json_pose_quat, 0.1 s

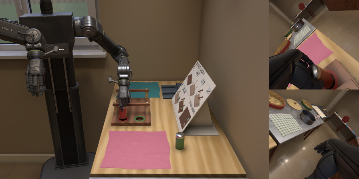R 571 13 328, 0 0 -100, 100 0 0, 81, tips 13 -10 103, 18 89 104, 3 90 105, -11 90 102, -24 88 86. L 330 355 89, 4 0 -100, -99 16 -4, 21, tips 13 -17 104, 12 -63 105, 6 -38 53, -8 -35 48, -18 -35 43. Base. Camera 1558 218 700, -91 15 -38, 18 98 -2
{"right": {"position": [0.571, 0.013, 0.328], "rotation": [0.000, 0.707, 0.707, -0.002], "gripper": 0.081, "thumb": [0.013, -0.010, 0.103], "index": [0.018, 0.089, 0.104], "middle": [0.003, 0.090, 0.105], "ring": [-0.011, 0.090, 0.102], "little": [-0.024, 0.088, 0.086]}, "left": {"position": [0.330, 0.355, 0.089], "rotation": [0.013, -0.648, 0.761, -0.013], "gripper": 0.021, "thumb": [0.013, -0.017, 0.104], "index": [0.012, -0.063, 0.105], "middle": [0.006, -0.038, 0.053], "ring": [-0.008, -0.035, 0.048], "little": [-0.018, -0.035, 0.043]}, "base": [0.000, 0.000, 0.000]}

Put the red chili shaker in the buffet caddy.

{"right": {"rotation": [0.000, 0.707, 0.707, -0.001]}, "left": {"position": [0.331, 0.355, 0.085], "gripper": 0.006, "thumb": [0.014, -0.033, 0.101], "index": [0.014, -0.047, 0.102], "middle": [0.006, -0.037, 0.053], "little": [-0.018, -0.034, 0.044]}}
